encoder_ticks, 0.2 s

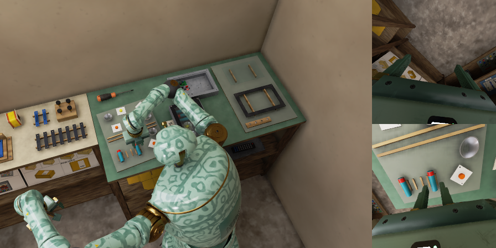R joints 121 19 -75 114 150 -130 -5, 458 -39 869, 1 -1 -100, -51 -86 1, 28. L joints 7 126 11 99 152 -92 42, 525 440 880, -1 -1 -100, -1 100 -1, 110. Torso joints 89. Base. Camera -64 423 2138, 27 -46 -85, -82 -57 5
3422,2267,1191,3347,3753,571,1990,28,2127,3487,2176,3179,3774,997,2530,110,89,0,0,2048

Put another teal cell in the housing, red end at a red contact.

3416,2259,1193,3340,3746,577,1987,28,2127,3486,2176,3178,3774,997,2530,110,89,0,0,2048
